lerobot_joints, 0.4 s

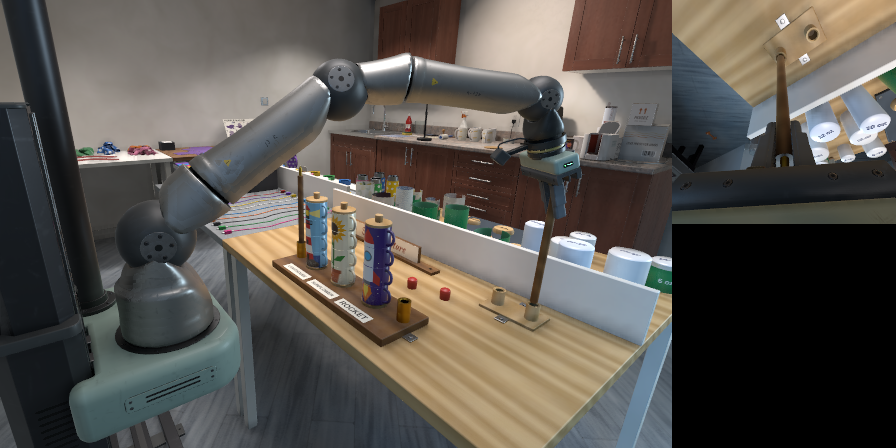R joints 10 49 -29 52 23 63 -4, 718 -293 255, 30 -17 -94, 48 87 0, 15. Torso joints 497. Base. Camera -58 -618 455, 56 77 -31, 81 -58 1
{"j1.pos": 9.8, "j2.pos": 48.9, "j3.pos": -29.5, "j4.pos": 52.4, "j5.pos": 23.4, "j6.pos": 63.3, "j7.pos": -4.4, "grip.pos": 13, "t1.pos": 497.0, "forward.pos": 0.0, "left.pos": 0.0, "turn_left.pos": 0.0}

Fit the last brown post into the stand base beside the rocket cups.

{"j1.pos": 4.1, "j2.pos": 36.8, "j3.pos": -31.1, "j4.pos": 69.1, "j5.pos": 20.2, "j6.pos": 59.0, "j7.pos": -5.1, "grip.pos": 0, "t1.pos": 497.0, "forward.pos": 0.0, "left.pos": 0.0, "turn_left.pos": 0.0}
